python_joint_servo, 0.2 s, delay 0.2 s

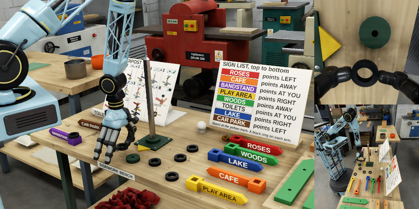R joints -1 52 17 135 -114 15 -74, 454 126 34, 1 0 -100, -94 -34 -1, 40, tips 0 -36 163, 30 108 169, 0 28 159, -30 110 168. Torso joints 585. Base. Camera -79 -1100 711, 47 81 -36, 85 -53 -7
arm.servo_j([-0.017, 0.907, 0.302, 2.359, -1.989, 0.262, -1.284])
arm.gripper.move(0.040)
arm.move_thumb(0.000, -0.036, 0.163)
arm.move_index(0.030, 0.108, 0.169)
arm.move_middle(0.000, 0.028, 0.159)
arm.move_ring(-0.030, 0.110, 0.168)
torso.move(0.585)
base.move(0.000, 0.000, 0.000)

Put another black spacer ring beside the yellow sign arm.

arm.servo_j([0.071, 0.825, 0.108, 2.359, -2.031, 0.092, -1.456])
arm.gripper.move(0.026)
arm.move_thumb(0.000, -0.019, 0.154)
arm.move_index(0.030, 0.099, 0.174)
arm.move_middle(0.000, 0.003, 0.147)
arm.move_ring(-0.030, 0.098, 0.175)
